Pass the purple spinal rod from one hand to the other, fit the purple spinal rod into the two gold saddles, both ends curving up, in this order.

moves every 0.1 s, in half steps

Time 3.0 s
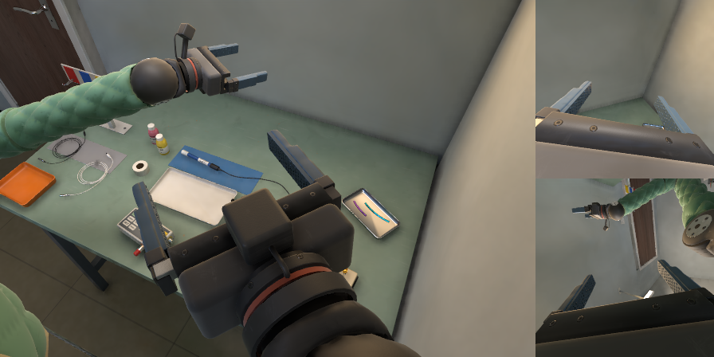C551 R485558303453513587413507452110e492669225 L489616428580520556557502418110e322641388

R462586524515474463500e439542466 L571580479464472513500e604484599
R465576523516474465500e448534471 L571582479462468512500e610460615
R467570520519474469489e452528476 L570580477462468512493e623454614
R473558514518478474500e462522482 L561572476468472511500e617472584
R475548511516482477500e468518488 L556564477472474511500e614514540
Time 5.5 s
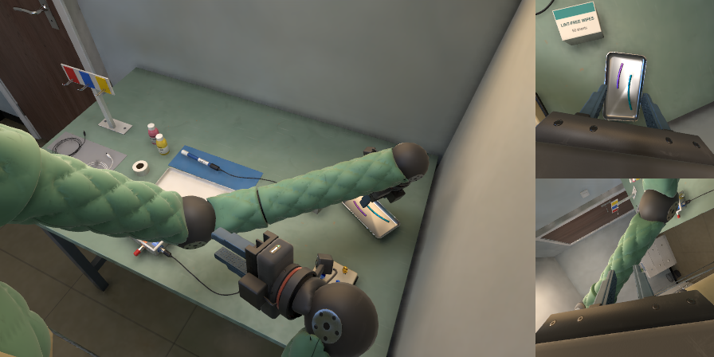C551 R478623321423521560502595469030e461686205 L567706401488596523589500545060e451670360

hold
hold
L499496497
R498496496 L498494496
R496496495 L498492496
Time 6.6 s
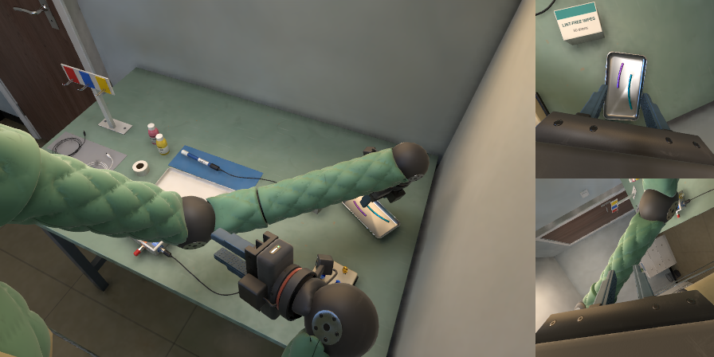C551 R478623321423521560502595469030e461686205 L567705401488596523589500546047e451670360

L493514496500490500460
L488526493498482499478
L485538491498480499500
L485548493500480500500
L489546496501486498500
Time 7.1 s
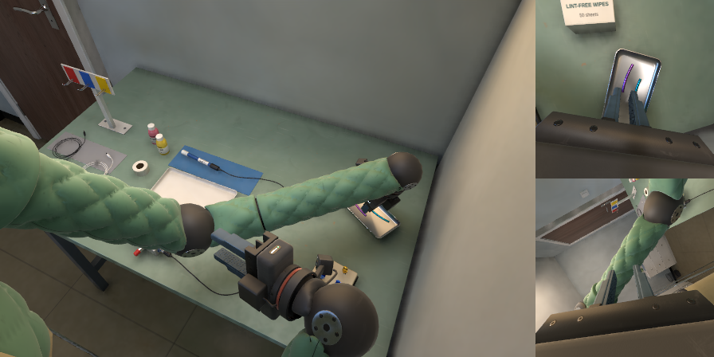C551 R477622320423521560502595469030e461686205 L564715399485597520581500559015e450672356

L493536496501492498500e510502483
L497520498
L499506497
hold
hold
L498496499
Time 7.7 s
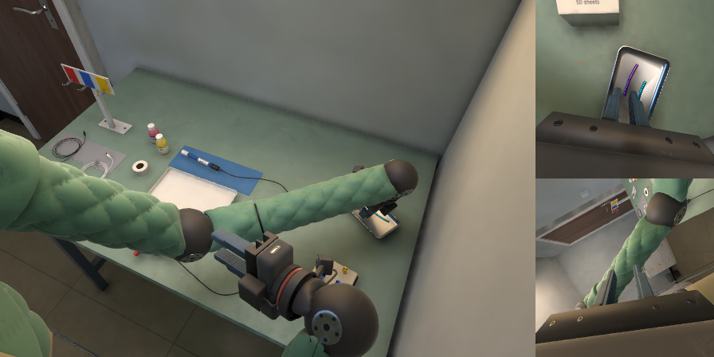C551 R478623320423521560502595469030e461686205 L564720399485597520580500560015e450673354

L498500499502500501500
L498504499
L498504499
L498504499
L499504497
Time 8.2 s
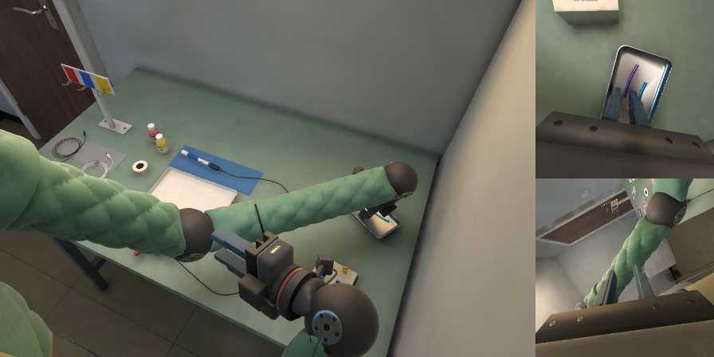C551 R478623320423521560502595469030e461686205 L563722399484597521580500561015e450673354

L499504497
L498496499
hold
hold
L499496497
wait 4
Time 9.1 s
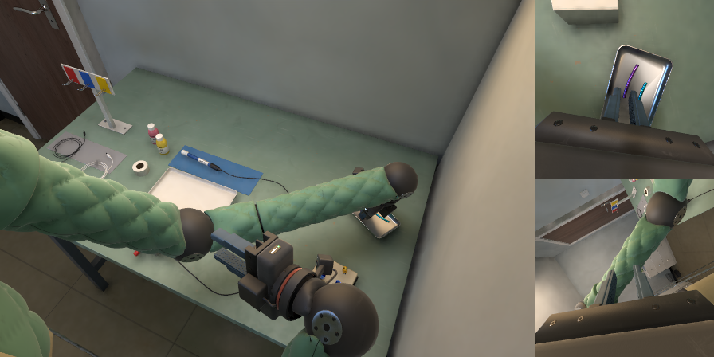C551 R478622320423521560502595469030e461686205 L564722399484597521580500560015e450673354

L499496497500502500484
hold
L499496497500500500500
hold
hold
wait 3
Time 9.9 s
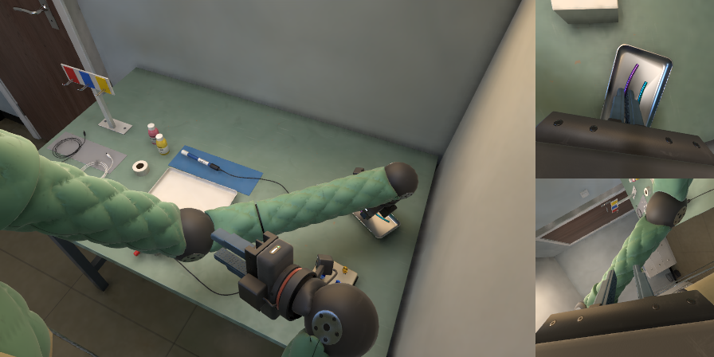C551 R478623320423521560502595469030e461686205 L564722399484597521580500560004e450672354

R500500500 L497484498
R503502502498502499500 L497470498
R506506506 L495448497500504500500
R508510507498502496500 L488432493499510497500
R512514512498504496500 L473426484496522491500
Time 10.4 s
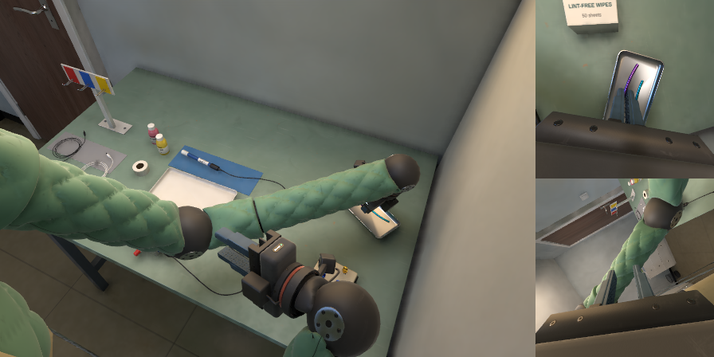C551 R479624322424523561502595468030e462686205 L563713399486597521582499557004e448673355

R516518516496504495500 L457432474494536487500
R519522523494506494500 L450444470493544484500
R523526528494506494500 L447454468491548483500
R526532530491506495500e517494515 L448464466491548483500e422518514
R531534530492508493500e517492517 L448464466491546483500
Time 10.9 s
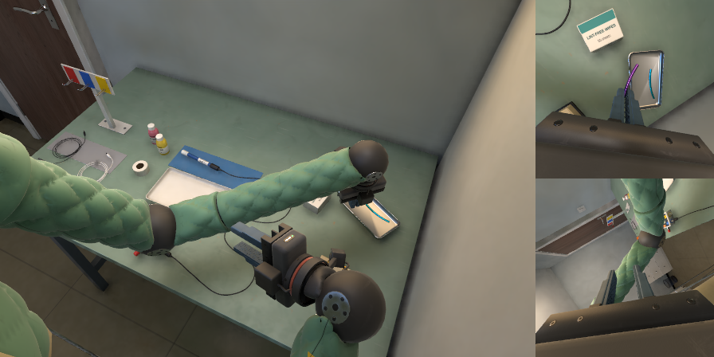C551 R485631329428529563505593462030e466684207 L550699392507598517597489523004e427679360

R531534530492508493500e520492514 L449464465491546483500
R531536530492508493500e522490513 L446462465491548483500
R528534531492508493500e521490515 L447464464492548481500
R530534532491508492500e523490516 L446462465492548481500
R531534530491508492500e525490517 L444462464491546483500
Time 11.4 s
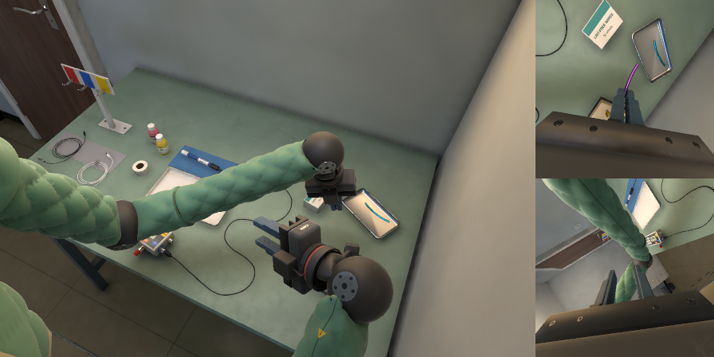C551 R493641338434538565507589455030e470682210 L537690383527596503595474483004e405680365

R531534530492508493500e522490518 L444460464491546483500
R531534530492510493500e520490517 L445462463491548483500
R530534532493510491500e521488520 L445460463492548481500
R530534532493508491500e523488521 L444462462491546483500
R531534530492508493500e522488522 L441460462491548483500
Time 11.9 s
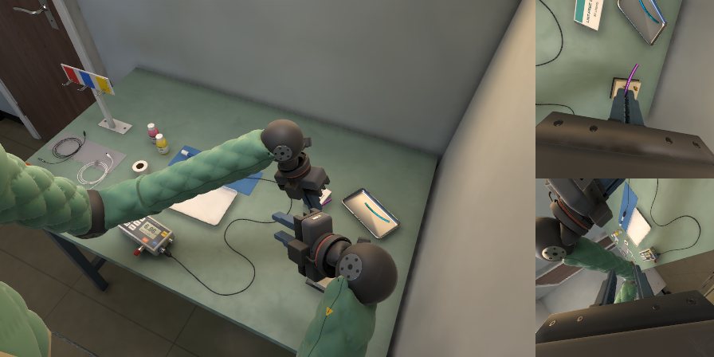C551 R502651346442546567510585449030e474680213 L523680375538591482575458449004e386677371

R529530529492508493500e519488523 L443460463491548483500
R526528527492508493500e519488523 L443460463492548481500
R523524523494506494500e518488520 L441460462492548481500
R519522519494506494500e515490518 L440462464491546483500
R515516514 L447464468492542486500
